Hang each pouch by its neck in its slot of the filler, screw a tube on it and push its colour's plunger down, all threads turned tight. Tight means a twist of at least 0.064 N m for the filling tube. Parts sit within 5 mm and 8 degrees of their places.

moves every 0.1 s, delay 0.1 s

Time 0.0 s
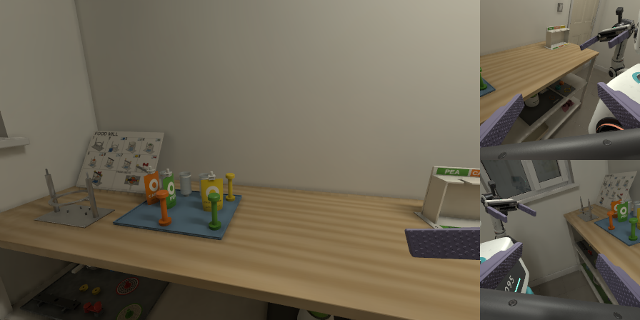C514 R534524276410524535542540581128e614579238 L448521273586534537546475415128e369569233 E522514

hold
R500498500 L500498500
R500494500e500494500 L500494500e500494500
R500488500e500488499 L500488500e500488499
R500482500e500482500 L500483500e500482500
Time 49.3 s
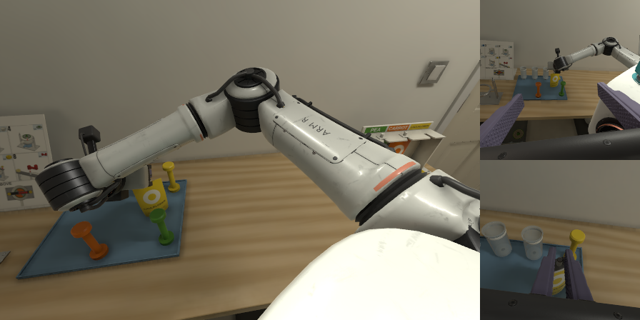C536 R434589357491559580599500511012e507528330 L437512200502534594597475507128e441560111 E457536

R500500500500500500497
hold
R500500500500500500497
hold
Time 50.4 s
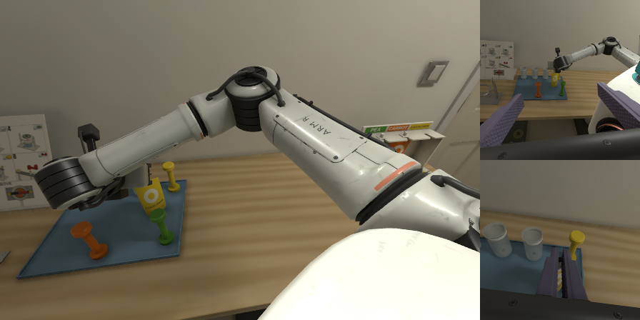C536 R435587357491559580599500511007e509526330 L437512200502534594597475507128e441560111 E457536

R523485506500502500500
R533485509500502500500
R543486511500502500500
R549488513500503500500
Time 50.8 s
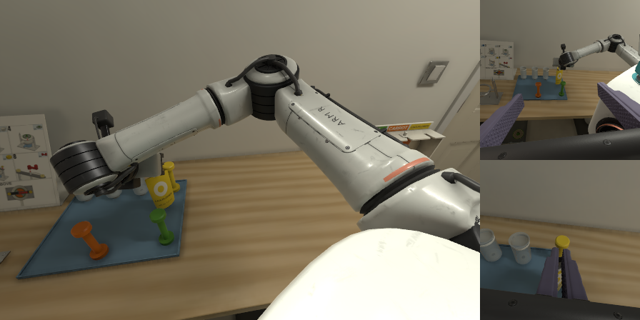C536 R447581360493559580600500509006e521522336 L437513200502534594597475507128e441560111 E457536

R552490514500504500500e546491512
R552491513e548493509
R553491513500503499500e549495506
R553491514500504499500
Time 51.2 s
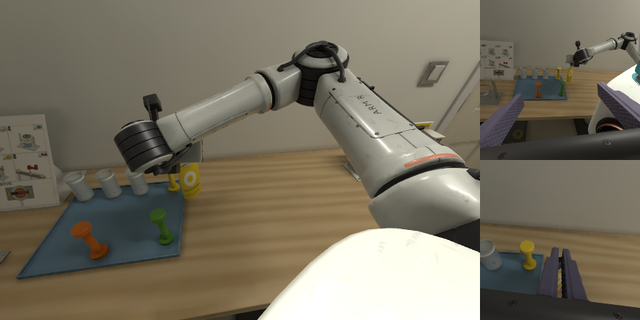C536 R470576365495559580600501505006e543519340 L437513200502534594597475507128e441560111 E457536

R553490514500504500500
R553490513500504500500
R553491513500503499500
R553491514500503499500
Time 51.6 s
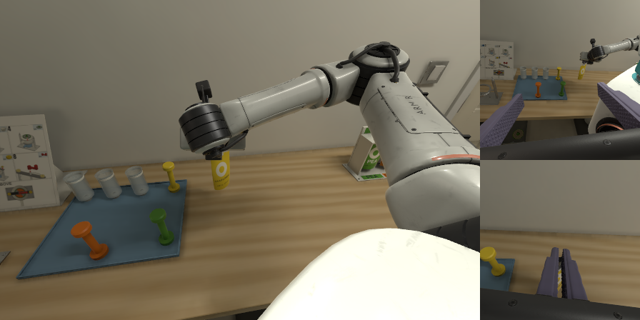C536 R493572371499559580600501500006e568522338 L437513200502534594597475507128e441560111 E457536

R553490514500504499500
R553490513500504500500
R552490513500503500500
R553491513501503499500
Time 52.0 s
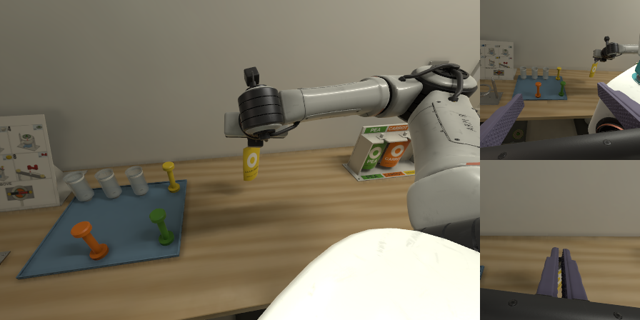C536 R517568376503560580600501496006e592532329 L437513200502534594597475507128e441560111 E457536

R553490513501503499500
R553490514500504500500
R553491513500504500500e530534467
R553493512500503500500e523534467
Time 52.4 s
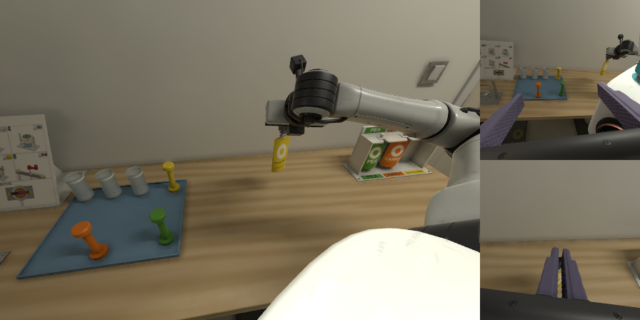C536 R540563382507559580600501491006e608546314 L437513200502534594597475507128e441560111 E457536

R552496511500503500500e518533468
R553499509501503499500
R554503507501503499500
R555506505500503500500
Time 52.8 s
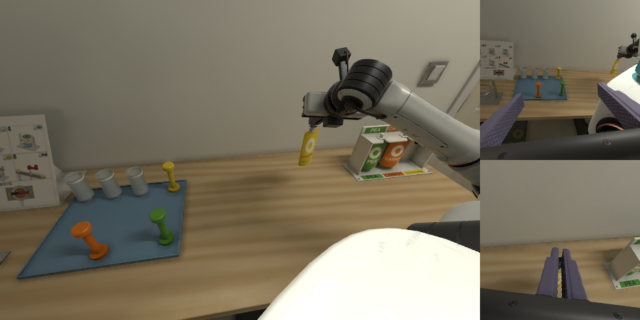C536 R564562386510559580599501487006e616560299 L437513200502534594597475507128e441560111 E457536

R554508504500504500500e507525467
R554509504e503523469
R554510504501503499500e502519471
R554510504500504500500e502514474
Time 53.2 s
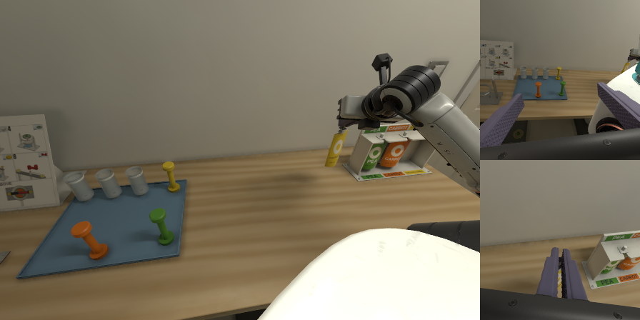C536 R588566388513559579599501483006e618570285 L437513200502534594597475507128e441560111 E457536

R554510503500503500500e500512478
R554509503500503500500e500509481
R554510503500503499500e500507485
R554509504501503499500e500504488
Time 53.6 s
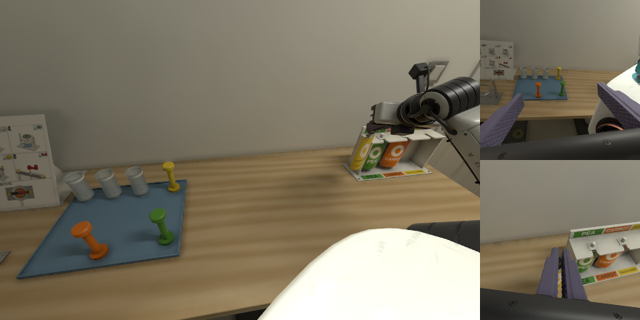C536 R612570389516560579598501479006e618574277 L437513200502534594597475507128e441560111 E457536

R554510504501504500500e500503492
R554509503500504500500e500501496
R554510503500503500500e501498499
R554509504500503499500e501497502
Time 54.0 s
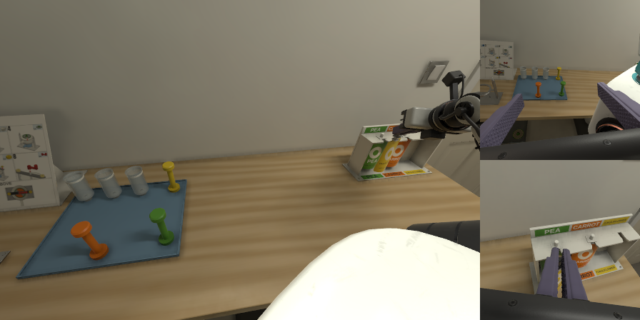C536 R636575391520559578597501474006e618574274 L437512200502534594597475507128e441560111 E457536

R554510504500503499500e501496505
R554509504501503500500e502493508
R553509504501503500500e502492511
R551508504500504499500e501490516
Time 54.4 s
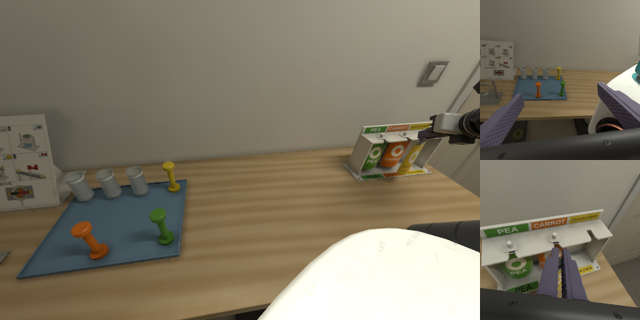C536 R660579392523559577596501471006e619571278 L437513200502534594597475507128e441560111 E457536

R545508507e501488520
R538507510500502500500
R527506511500502500500
R516503512500502499500
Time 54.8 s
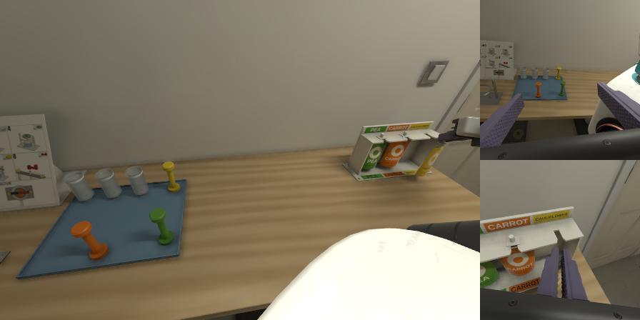C536 R679583395525560576595501468006e619565287 L437512200502534594597475507128e441560111 E457536

R507502510
R502501507
R500500504
hold
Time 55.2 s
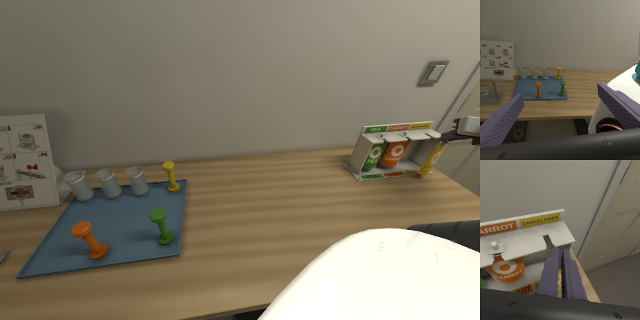C536 R682584399527559576594500466006e619563291 L437512200502534594597475507128e441560111 E457536

hold
hold
R500499504
R499499508
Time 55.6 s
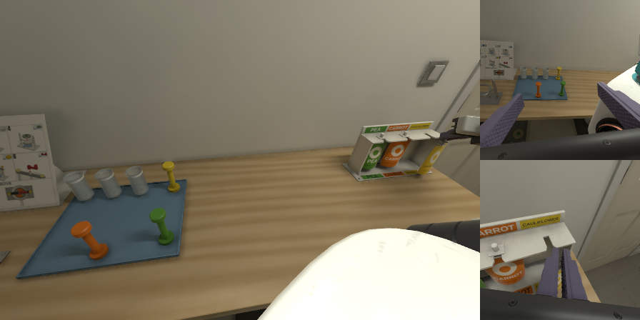C536 R682584399527559576594500466006e619563291 L437512200502534594597475507128e441560111 E457536

R498499510
R498499510
R499500509
R499500508
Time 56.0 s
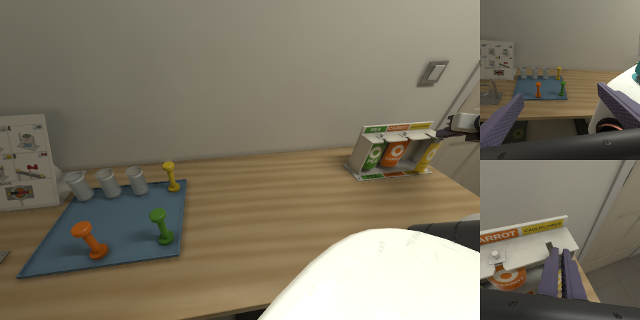C536 R681583404527559576594500466006e618560295 L437512200502534594597475507128e441560111 E457536

R499501506
R499502504
R499502503
R500502504
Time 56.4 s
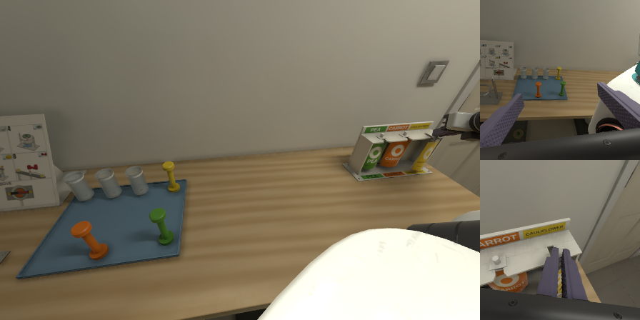C536 R681584406527559576594500466006e617559297 L437512200502534594597475507128e441560111 E457536

R500501507
R499500510
R498499513
R497499515
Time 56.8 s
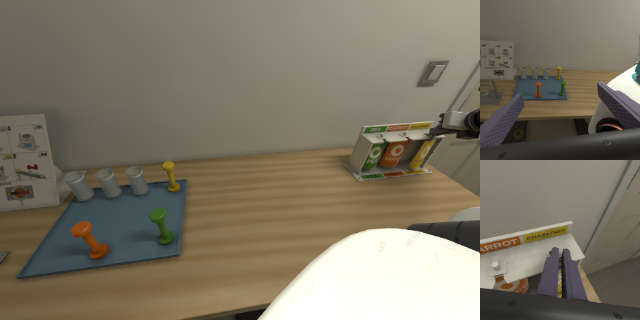C536 R680584409527559576594500466006e616558300 L437512200502534594597475507128e441560111 E457536

R497500514
R498500511
hold
R500499502
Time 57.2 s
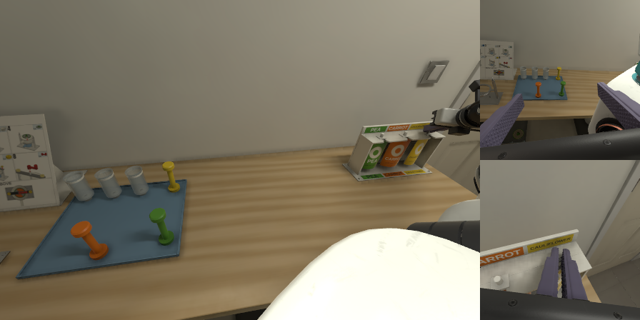C536 R679584415527559576594500466006e613553306 L437512200502534594597475507128e441560111 E457536

hold
hold
R500500500500500500517
hold
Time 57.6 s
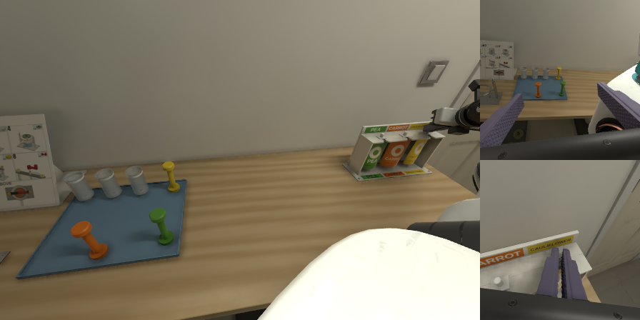C536 R679584415527559576594500466006e613553307 L437512200502534594597475507128e441560111 E457536

hold
hold
hold
hold
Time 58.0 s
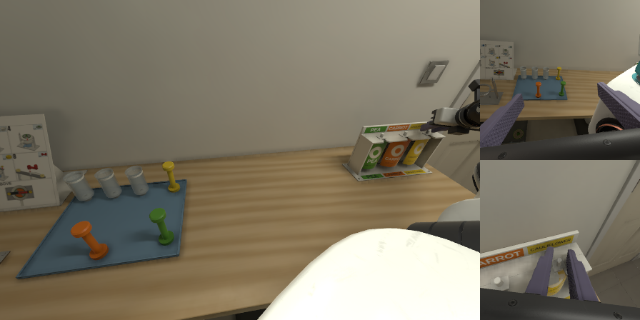C536 R679584415527559576594500466023e613553307 L437512200502534594597475507128e441560111 E457536

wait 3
R499498498
R499494497
R497489494
R492485492e505510487
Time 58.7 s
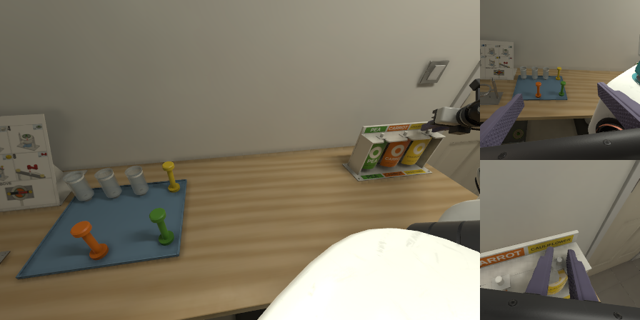C536 R679582414527559576594500466023e614554304 L437512200502534594597476507128e441560111 E457536

R484484489500499500500
R475484490501498500540
R466489491501497500500
R456494493500497501500
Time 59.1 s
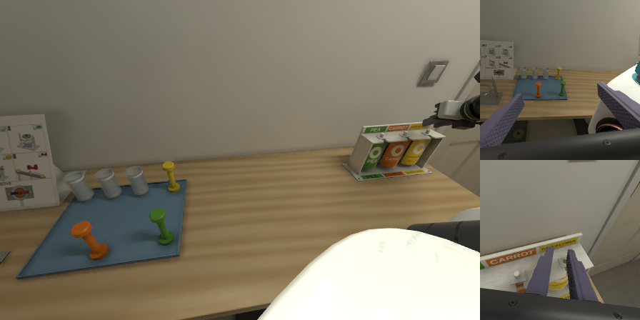C536 R670575410526559577595500468023e618560295 L437512200502534594597476507128e441560111 E457536

R449498494500496501500e502517480
R445501495501496500500e500518483
R444502496501496500500e500514485
R444502496500495501500e500509488
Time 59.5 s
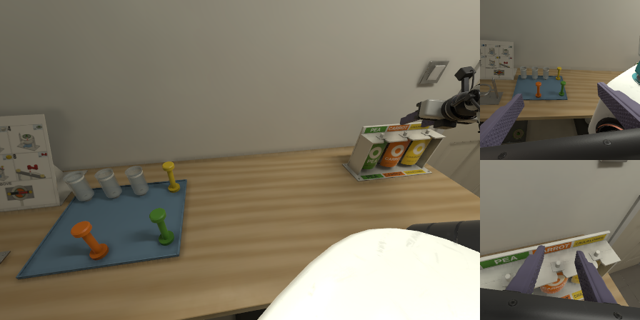C536 R648575407523558579596500472063e618567286 L437512200502534594597476507128e441560111 E457536

R444502496500495501500e499508492
R443503496500495501500e498507495
R443502496500495501500e498506498
R444502495500496500500e499503500
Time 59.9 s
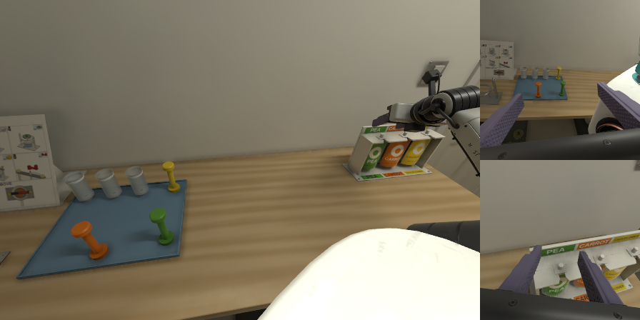C536 R624575405517557580598501479063e618571284 L437513200502534594597476507128e441560111 E457536

R445502495500496500500e499501503
R445501496501495501500e498500506
R445502496501495501500e498498509
R444502495500496500500e498495513
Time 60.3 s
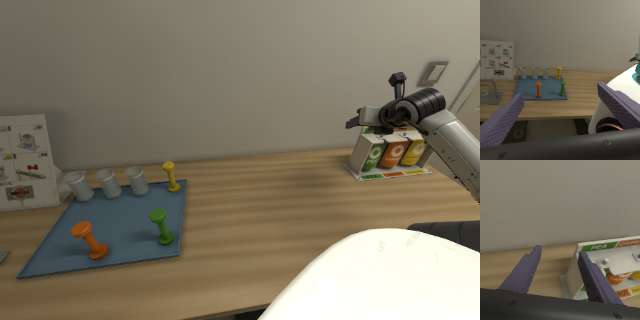C536 R599576403512556582599501484063e617571286 L437513200502534594597476507128e441560111 E457536

R444501495500496500500e497493517
R445501496501496500500e497491519
R445501495501495500500e496488521
R445501495500495500500e495483525
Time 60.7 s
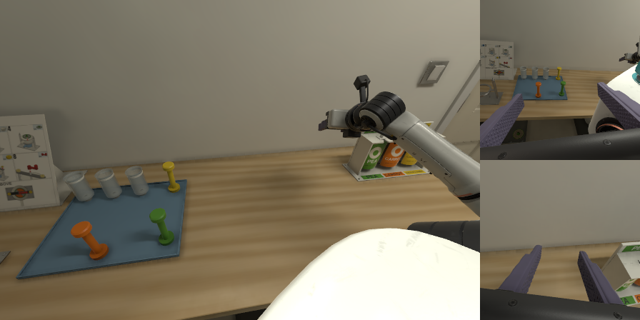C536 R575576401508555583599501490063e616566294 L437512200502534594597476507128e441560111 E457536

R445501495500496500500e493479529
R446502494500496500500e492469531
R446502492500496501500e490462532
R445505490500496501500e484463534
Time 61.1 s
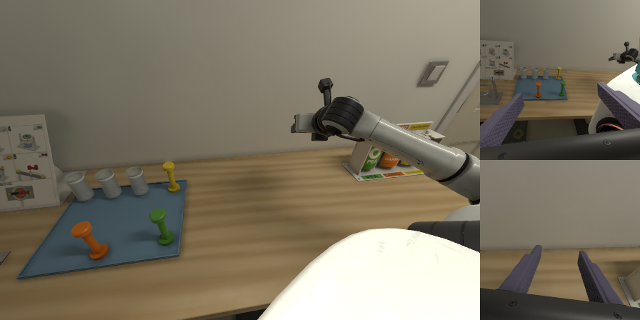C536 R551577399503554584600501496063e612553308 L437513200502534594597475507128e441560111 E457536

R446505489501496500500e477465536
R446505487501495500500
R446506486500495501500
R447506486500496500500
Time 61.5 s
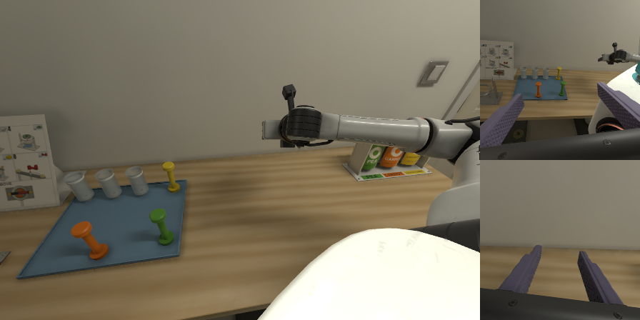C536 R526579394498553585600501502063e600539324 L437513200502534594597476507128e441560111 E457536

R447507486500496500500
R447506486500496500500
R447505486501496500500
R446506485501496500500e445484519
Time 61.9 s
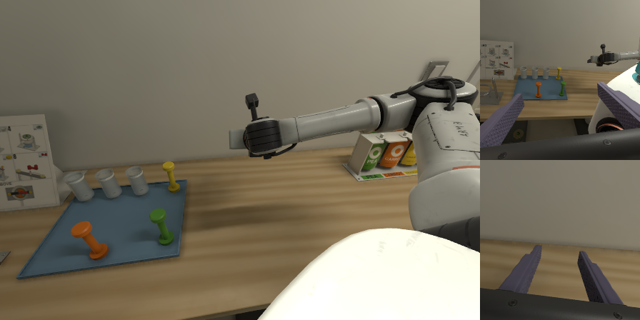C536 R503582388493553585600501508063e578529336 L437513200502534594597476507128e441560111 E457536

R447506485500496500500e445487514
R447505486500495500500e449493510
R447506486500495501500e449498506
R447506486501496501500e447498502
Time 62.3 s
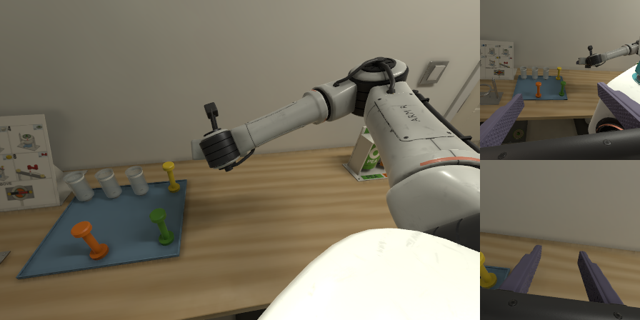C536 R479585381488552585599500514063e554526341 L437513200502534594597476507128e441560111 E457536

R446506485501496500500e447497498
R446506485501495500500e449498494
R447506485500495500500e454501492
R448506486500496500500e456505490
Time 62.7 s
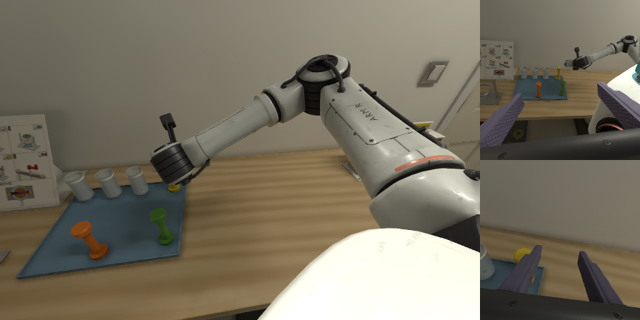C536 R456587375483551584598500520063e531525339 L437512200502534594597476507128e441560111 E457536

R447506486501496500500e456507487
R448506485501496500500e459509485
R451507486501496501500e464510484
R456509488501496501500
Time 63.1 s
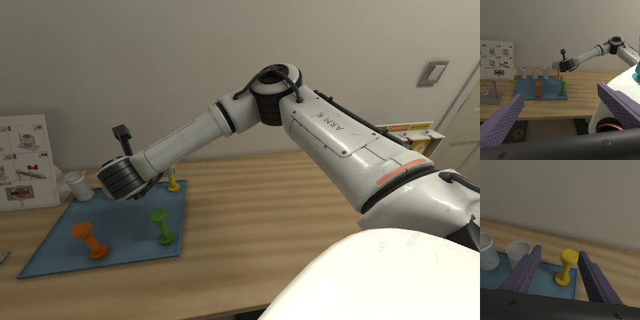C536 R433590369479550584597500525063e511529333 L437513200502534594597476507128e441560111 E457536

R466510491501497500500
R476508494500497500500
R486507497
R494506499
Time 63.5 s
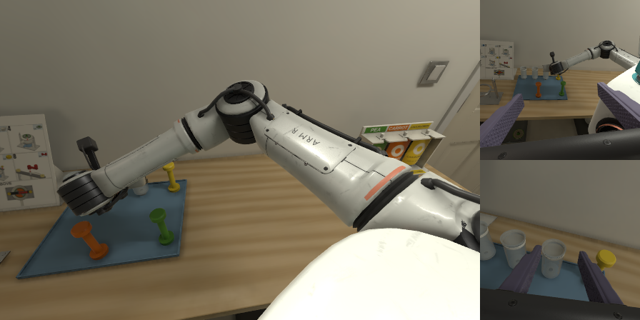C536 R419594365476550583596500528063e503533328 L437512200502534594597475507128e441560111 E457536

hold
hold
hold
hold
R499503503
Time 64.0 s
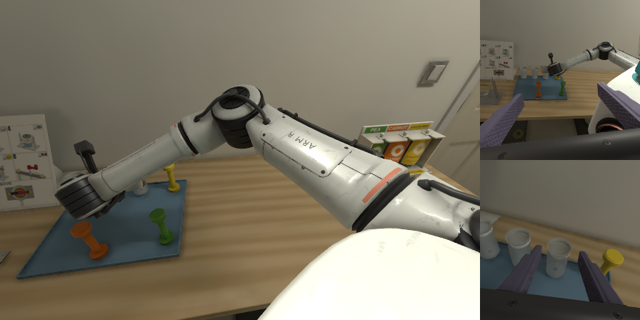C536 R418595365475550583596500529063e502534328 L437512200502534594597475507128e441560111 E457536

R498507506
R497514511
R495520517
R494522519
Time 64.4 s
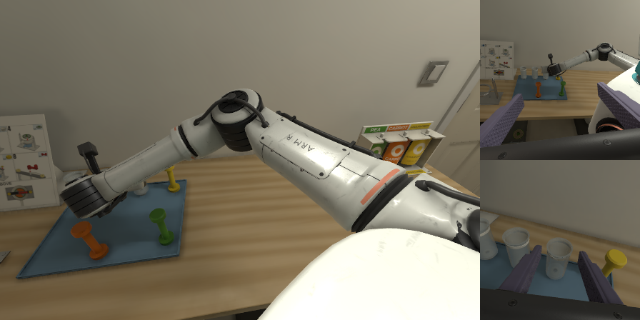C536 R417600369475550583596500529063e501538327 L437512200502534594597476507128e441560111 E457536

R493522519
R495519516
R496514512
R497509508
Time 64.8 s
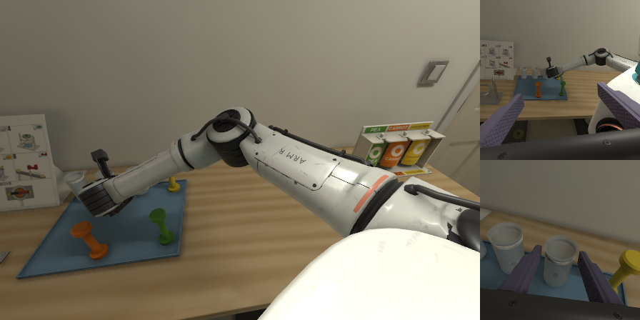C536 R415609377475550583596500529063e499544325 L437512200502534594597476507128e441560111 E457536

R499505504
hold
R500500501
hold
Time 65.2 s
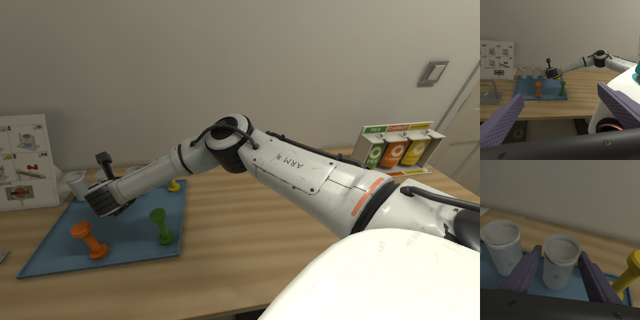C536 R414610378475550583596500529063e499546325 L437512200502534594597475507128e441560111 E457536

R500500500500500500496
hold
hold
hold
